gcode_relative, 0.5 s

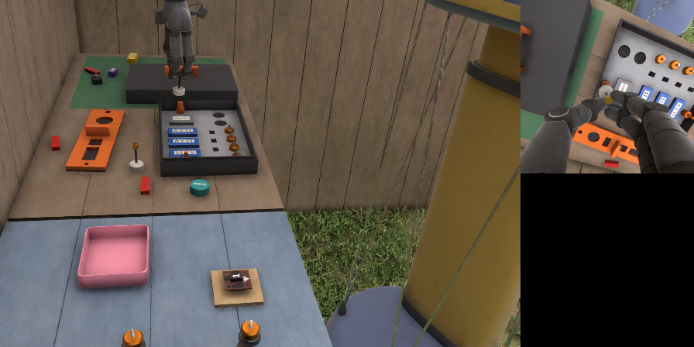R 539 -550 941, -1 2 -100, 7 100 2, 0, tips 0 -13 176, 15 14 179, -15 6 176. Base. Camera 1038 614 1412, -48 -71 -52, -85 52 7

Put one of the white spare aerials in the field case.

G91 G1 X-64.7 Y85.6 Z-22.4 A0.1 B0.1 C5.2 S0.2
